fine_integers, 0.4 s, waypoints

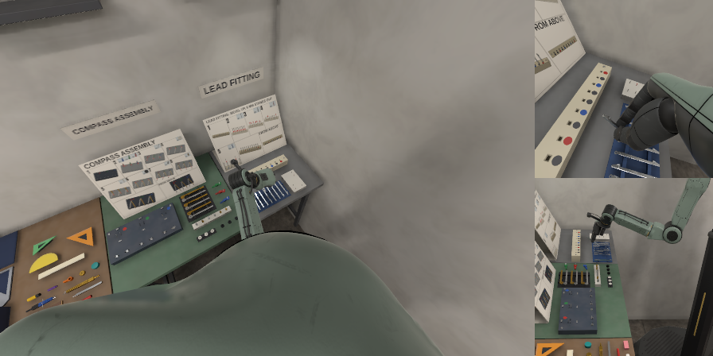R 595 175 880, 23 21 -95, 63 -78 -2, 0, tips 19 46 149, 22 65 151, 8 53 79, -14 51 70. Base. Head 14 56. Camera 99 18 1689, 54 14 -83, 25 -97 0
59512,17452,88030,-28165,-9965,-4339,0,1913,4585,14850,2186,6522,15114,829,5288,7877,-1356,5090,6964,0,0,0,2501,9801

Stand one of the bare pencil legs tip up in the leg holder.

67036,15313,90795,-25043,-8433,-10308,59,2118,5514,14553,2390,5476,14752,827,5396,7610,-1356,5188,6745,25,0,0,2501,9801
